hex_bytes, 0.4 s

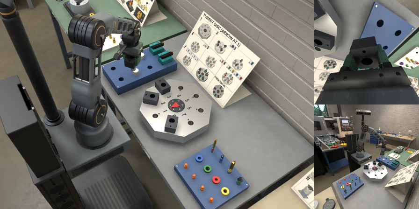R -102 966 1042, 0 100 0, -92 0 40, 48. Base. Camera 1153, 1 78 62, 100 -2 0

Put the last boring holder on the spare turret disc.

89D4FD7CE8057FD490988800800800
